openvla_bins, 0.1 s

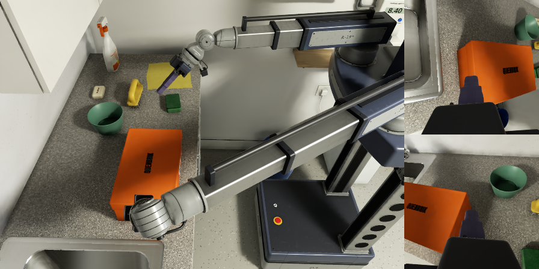R -151 -159 1101, -68 68 27, -21 -54 81, 0. L -176 199 813, -33 15 93, 3 -98 17, 0. Camera 945, 1 -68 -74

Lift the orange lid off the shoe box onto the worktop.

128 133 134 128 128 128 1 128 133 134 128 128 128 0
